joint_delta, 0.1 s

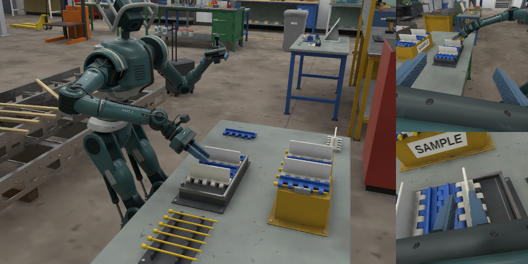R joints 66 80 -80 104 38 -30 -126, 567 -425 124, 84 0 -54, 1 -100 0, 23. L joints 17 40 24 115 -57 88 -51, 374 248 319, 18 -98 -11, -96 -16 -22, 110. Torso joints 407. Base. Camera 953 -1581 709, -31 87 -37, 94 34 2

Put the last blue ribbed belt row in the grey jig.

R532480476555445435571500 L499500500500500500499500 B500500500
